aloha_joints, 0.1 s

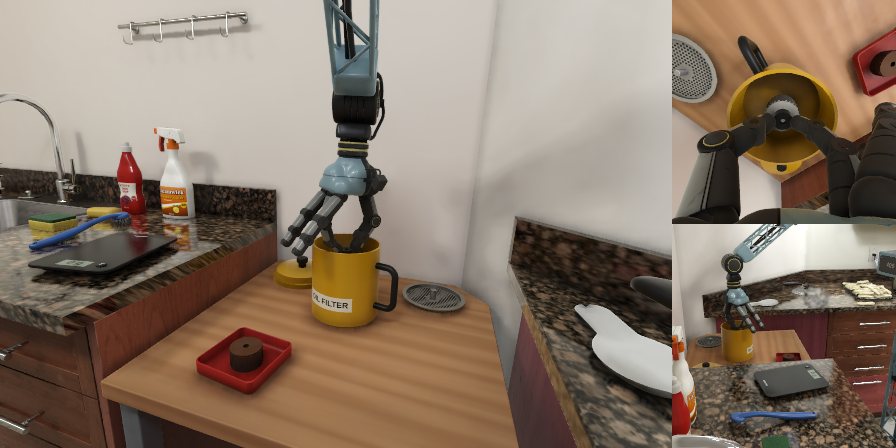R joints 79 79 49 82 -67 54 -127, 550 -561 157, -2 4 -100, -46 89 4, 19, tips 0 -24 175, 30 118 162, 0 19 177, -30 118 163. Torso joints 789. Camera -112 -523 368, 97 -2 -25, -2 -100 3
[1.374, 1.371, 0.862, 1.433, -1.166, 0.948, -2.210, 0.13, 0.000, -0.024, 0.175, 0.030, 0.118, 0.162, 0.000, 0.019, 0.177, -0.030, 0.118, 0.163, 0.789]

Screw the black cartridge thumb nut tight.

[1.263, 1.263, 0.640, 1.438, -0.900, 0.786, -1.905, 0.03, 0.000, -0.006, 0.168, 0.030, 0.110, 0.168, 0.000, -0.008, 0.165, -0.030, 0.110, 0.169, 0.788]
